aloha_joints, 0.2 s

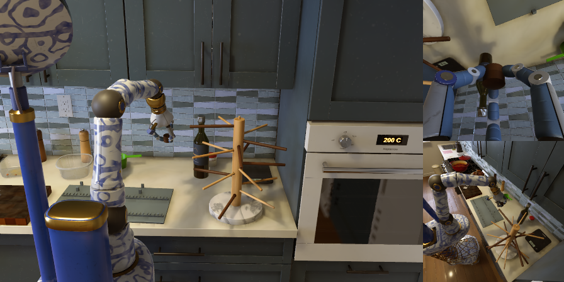R joints -8 8 -20 94 -1 55 -50, 554 -100 281, 38 -13 -92, 73 65 21, 27, tips 0 -21 145, 19 11 145, -18 10 145. Torso joints 575. Base. Camera -969 -372 906, 92 5 -38, 6 -100 1
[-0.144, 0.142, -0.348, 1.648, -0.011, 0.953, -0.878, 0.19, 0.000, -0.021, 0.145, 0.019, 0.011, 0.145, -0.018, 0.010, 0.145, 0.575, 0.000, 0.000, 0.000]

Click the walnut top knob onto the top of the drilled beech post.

[-0.118, 0.143, -0.375, 1.463, -0.034, 1.150, -0.823, 0.09, 0.000, -0.003, 0.135, -0.005, -0.003, 0.131, 0.005, -0.003, 0.131, 0.575, 0.000, 0.000, 0.000]
